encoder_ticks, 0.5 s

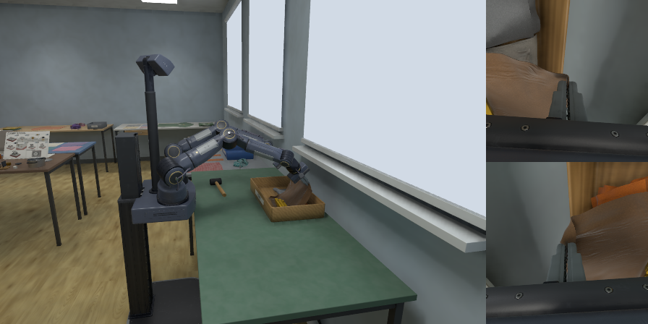R joints -25 74 -65 55 -95 -44 41, 784 -141 174, 65 27 -71, -74 0 -67, 2. L joints 4 64 22 54 -40 26 -74, 782 81 173, 64 -31 -70, 74 1 67, 2. Torso joints 595. Base. Camera 144 -1588 688, 19 95 -25, 98 -19 0
1764,2892,1310,2674,973,1542,2510,2,2088,2778,2304,2667,1589,2349,1209,2,595,0,0,2048

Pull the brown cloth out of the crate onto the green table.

1747,2856,1259,2657,861,1376,2650,0,2116,2740,2385,2654,1665,2535,1154,2,595,0,0,2048
